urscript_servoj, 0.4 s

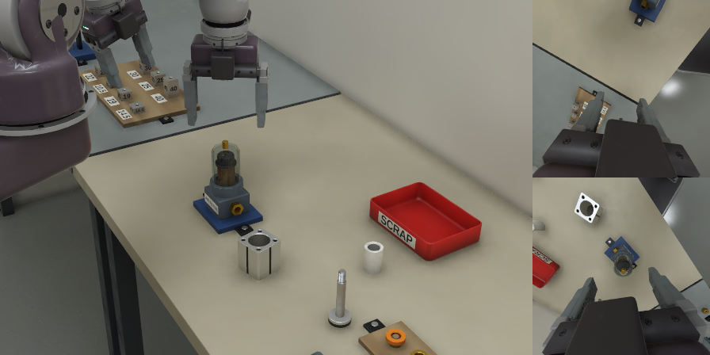R joints -14 55 -2 105 0 23 157, 459 -88 1031, -1 0 -100, -59 81 1, 94. L joints -7 29 38 95 0 3 -89, 471 140 1042, 26 -3 -97, -96 10 -26, 60. Torso joints 912. Base. Camera -362 -850 1587, 66 55 -51, 64 -77 0
servoj([-0.2464, 0.9680, -0.0428, 1.8323, 0.0052, 0.3967, 2.7488]) # right
rq_move(0) # right
servoj([-0.1200, 0.5044, 0.6600, 1.6588, 0.0012, 0.0541, -1.5601]) # left
rq_move(92) # left
set_torso([0.912])
set_base([0.000, 0.000, 0.0000])

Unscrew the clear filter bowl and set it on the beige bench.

servoj([-0.2731, 0.9743, -0.0411, 1.8184, 0.0025, 0.3902, 2.7890]) # right
servoj([-0.1198, 0.5045, 0.6604, 1.6578, 0.0172, 0.0539, -1.5760]) # left
